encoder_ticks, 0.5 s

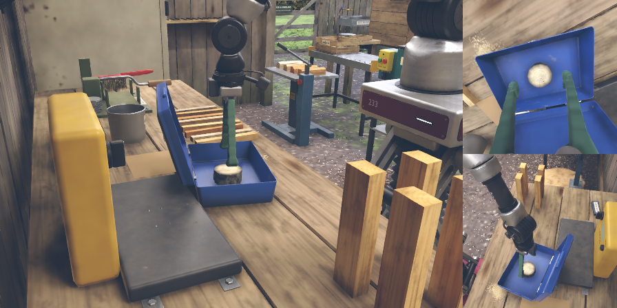R joints 1 47 -11 105 18 28 -9, 549 -75 74, 1 0 -100, 25 97 1, 96. Torso joints 319. Camera 894 747 428, -37 -85 -37, -92 39 0
2058,2585,1928,3244,2250,2365,1945,96,319

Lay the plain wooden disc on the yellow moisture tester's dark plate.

2070,2636,1945,3230,2257,2328,1938,86,319
